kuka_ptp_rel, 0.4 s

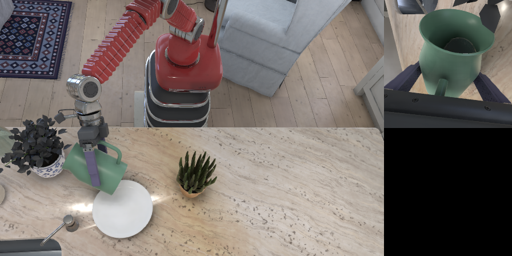R joints 34 35 69 35 52 -136, 738 -330 1052, 62 13 -78, -79 11 -61, 109. Camera 1164 -205 2032, -51 16 -85, 8 99 13

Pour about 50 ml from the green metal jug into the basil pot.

PTP_REL {A1 3.61, A2 1.48, A3 -2.33, A4 4.85, A5 4.28, A6 -3.16}
GRIP(99.6)
